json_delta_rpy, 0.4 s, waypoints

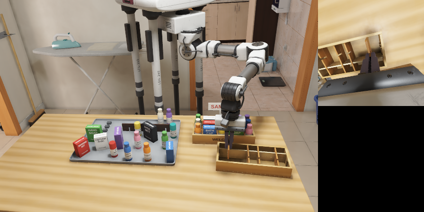R 762 -223 89, 10 -9 -99, -71 -71 0, 4. Base. Camera 1364 -864 759, -76 43 -49, 53 85 -7

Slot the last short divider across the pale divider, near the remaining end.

{"arm": {"position": {"x": -2.7, "y": 3.1, "z": -5.7}, "rotation": {"roll": -0.4, "pitch": -0.2, "yaw": 0.1}, "grip": 0.00}, "base": {"forward": -0.2, "left": 0.0, "turn_left": 0.0}}
